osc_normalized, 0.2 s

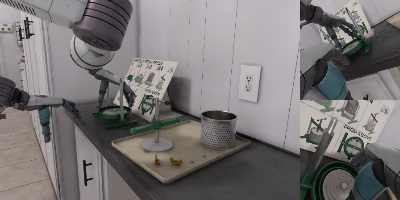R 643 77 80, 3 -1 -100, 97 -25 3, 119, tips 22 -12 152, 30 130 154, 6 127 155. L 405 0 36, 34 16 -93, -84 -39 -38, 119, tips 21 14 152, 30 -130 154, 6 -130 154. Camera 315 -884 338, 46 86 -23, 88 -47 0

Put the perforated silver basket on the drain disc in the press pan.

[0.000, 0.000, 0.003, 0.000, 0.000, 0.000, -1.00, -0.003, 0.003, 0.001, 0.000, -0.006, 0.003, 0.000, -0.015, 0.001, 0.000, 0.000, 0.000, 0.000, 0.000, 0.000, -1.00, 0.000, 0.000, 0.000, 0.000, 0.000, 0.000, 0.000, 0.000, 0.000]
